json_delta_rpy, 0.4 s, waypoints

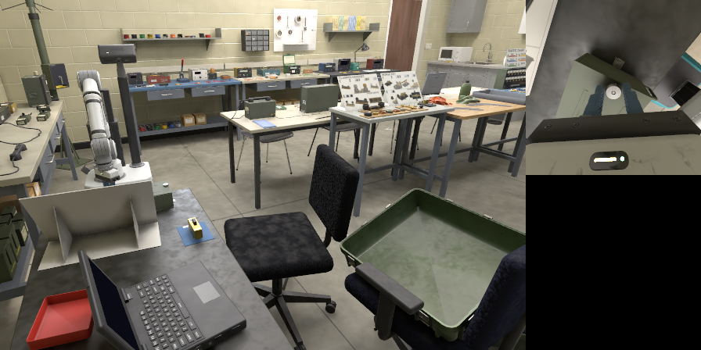R 470 28 791, -1 0 -100, -80 -60 0, 32. Base. Camera 1983 175 1448, -86 34 -39, 37 93 -1

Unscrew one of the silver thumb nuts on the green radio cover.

{"arm": {"position": {"x": -0.3, "y": 0.3, "z": 1.3}, "rotation": {"roll": -0.6, "pitch": 0.0, "yaw": -51.2}}}
